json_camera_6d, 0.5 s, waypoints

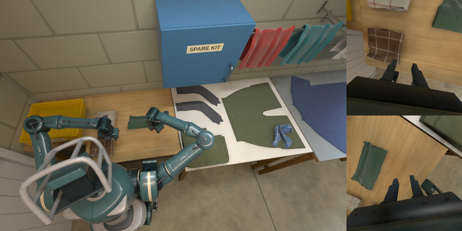R -113 93 1008, -3 48 88, 76 58 -29, 30. L -390 149 988, -15 49 86, 98 0 17, 40. Base. Camera 1080, 2 -49 -87
{"right": {"position": [-0.113, 0.093, 1.008], "rotation": [0.646, -0.660, 0.382, 0.762, 0.578, -0.291], "gripper": 0.030}, "left": {"position": [-0.390, 0.149, 0.988], "rotation": [-0.083, -0.873, 0.481, 0.985, 0.002, 0.173], "gripper": 0.040}, "base": [0.000, 0.000, 0.000]}

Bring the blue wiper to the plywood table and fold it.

{"right": {"position": [-0.113, 0.093, 1.008], "rotation": [0.648, -0.656, 0.388, 0.761, 0.578, -0.294], "gripper": 0.030}, "left": {"position": [-0.393, 0.142, 0.977], "rotation": [-0.083, -0.872, 0.483, 0.996, -0.056, 0.071], "gripper": 0.040}, "base": [0.000, 0.000, 0.000]}
